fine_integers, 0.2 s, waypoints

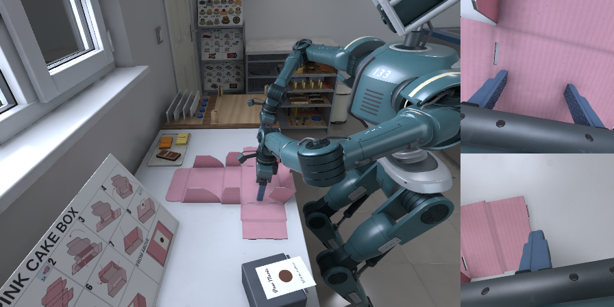R 411 -266 53, 30 0 -95, -3 -100 0, 0. L 437 46 16, 14 -1 -99, -5 -100 0, 85. Base. Camera 512 782 641, 3 -84 -54, -100 -1 -4
41078,-26568,5337,-31043,407,-4803,0,43695,4632,1587,31274,-856,2170,8528,0,0,0

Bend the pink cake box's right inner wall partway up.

41136,-26874,2737,-31094,363,-4794,18,43688,4638,335,31154,-876,2125,8520,2,-3,0
